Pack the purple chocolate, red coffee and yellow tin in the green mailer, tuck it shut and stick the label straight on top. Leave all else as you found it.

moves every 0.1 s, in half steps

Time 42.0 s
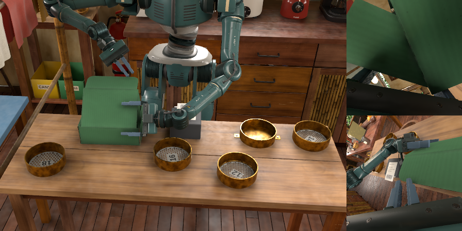C536 R458703599560560447420547463012e372662680 L453726558401507512498580440101e555702606

R498546504491500501500
R497550500493500500500
R497554495493502500500
R498556487
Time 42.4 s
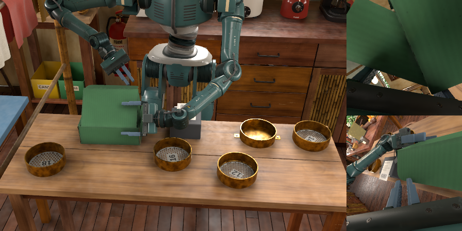C536 R457712599560558444420546461013e373665681 L453726559401507512498580440100e556702606

R498554477 L500502503
R499548467
R498542462e511524463
R498532460e509520464
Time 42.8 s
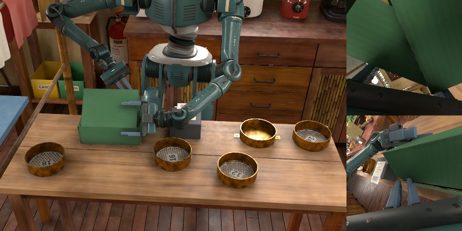C536 R457723593559557444420545461013e375671676 L453726559401507512498580440100e556702606

R499522461
R500514476
hold
hold
hold
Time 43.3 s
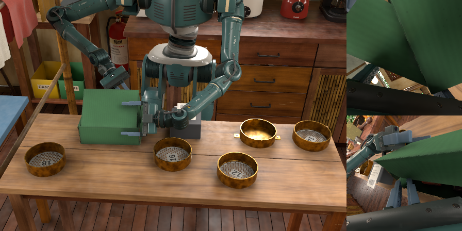C536 R457725588559557444420545461013e376673672 L453726559401507512498580440100e556702606

L499506508489506495500
R500502503 L498510514476512487500
L499512516471516484500
R500500503 L500512514472518481500
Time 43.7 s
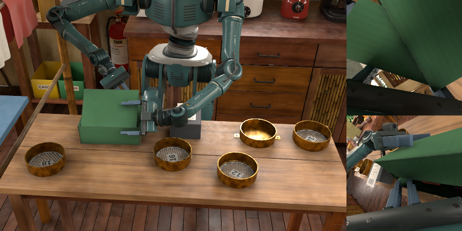C536 R457726589559558444419545461014e376673672 L452726560403515517499571430100e556700604

R501496504 L500518514471520479500
R499492513 L502520513469520478500
R496482532498498501500 L503522515468518476500
R485472548497496507500 L505522514467516477500
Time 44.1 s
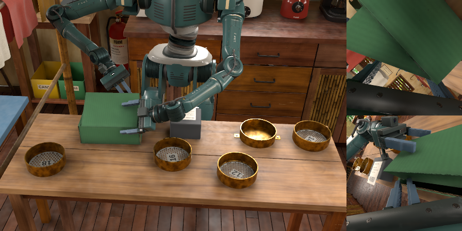C536 R457725593559558444419545461013e375672675 L452728562409533524499556417100e556694599

R446470541497492520500 L504522512467514477500
R408474526497486534500 L501516509466510480500
R386476512496482542500 L500516507467508481500
R381476505494482543500 L502516506470506485500
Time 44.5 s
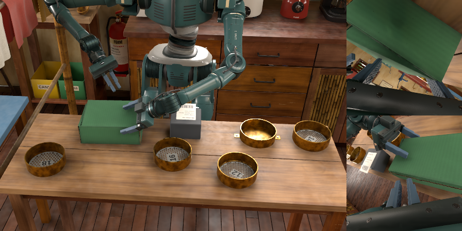C536 R440719599550569447415526454014e372658686 L452732565417551521498536407100e558690596

R379476502494482543500 L501514504472504488500
R388480501496484542500 L501514504474504491500
R428486499497490527500 L500508503484502494500
R473496500500496510500 L502504499
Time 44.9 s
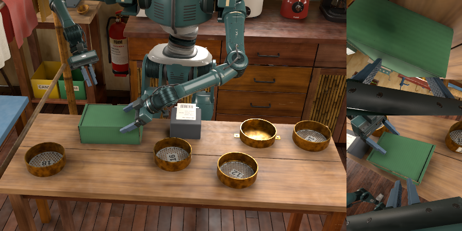C536 R418714600535578449417500445014e372651694 L452733566421559514498520402100e560687595

L501484492498500497500
L504456485
L508418487e521466485
L517408496
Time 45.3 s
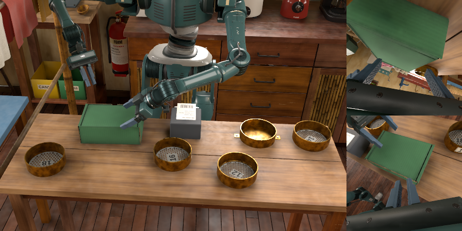C536 R418714599535579449417500444014e372651694 L453724564422561513498519402100e562683592

L513438498
L504478499
hold
hold
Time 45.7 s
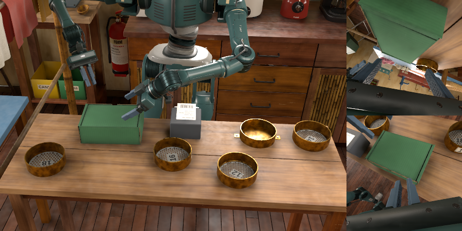C536 R418714599535579449417500444014e372651694 L455716563422561513498519402100e565679591

L518504519483524493472
L535510536462546485500
L543512543455556481500
L543512543453558479500
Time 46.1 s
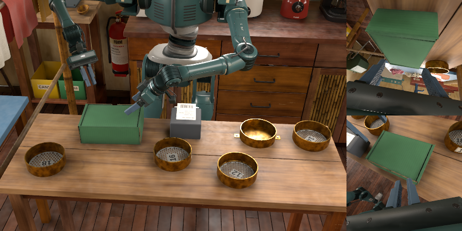C536 R418714599535579449417500444014e372651694 L461718570432571518473499404079e567676590

L544512542453558479500
L545510539453558479500
L545510536456558480500
L545510536456558480500
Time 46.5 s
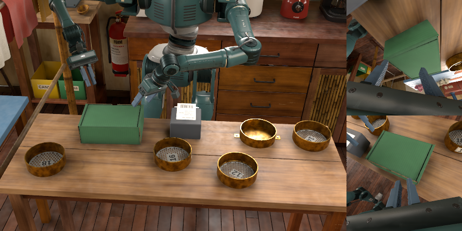C536 R418714599535579449417500444014e372651694 L470720578451586516434476429072e570669588

L545510532458558478500
L547508528458560478500
L548506523459560477500
L548506520461560476500
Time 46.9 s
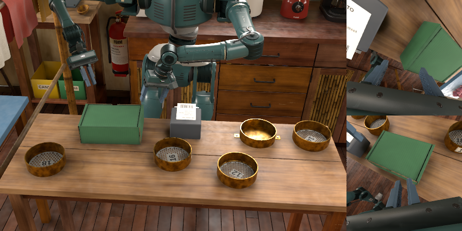C536 R418714599535579449417500444014e372651694 L480722584470595504408472473072e571663587

L549506517462562478500
L549506514464562477500
L550504511464560474500e502462496
L549502510464560474500e500462497
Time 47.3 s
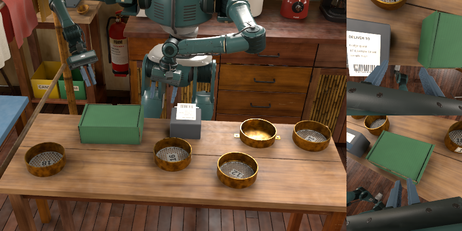C536 R418714599535579449417500444014e372651694 L490723587485598487403488523072e572656586

L546500509464562474500e499466498
L546500509466562473500e499466498
L546500509466560473500e493466500
L544496510465560471500
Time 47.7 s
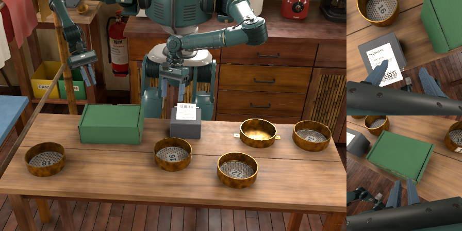C536 R418714599535579449417500444014e372651694 L500723589493594466424517563072e572649586

L542494512464558469500
L538494512465558468500
L537494511465558468500
L536492513465558468500e471468501
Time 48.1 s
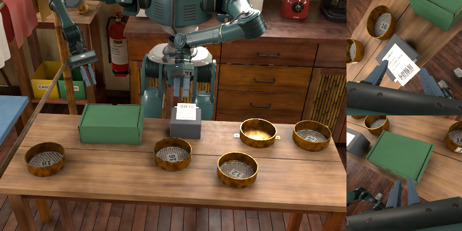C536 R418714599535579449417500444014e372651694 L509722592494583444464550579072e569643586

L536490513465558468500
L534490513466554470500
L520494508479532481500
hold
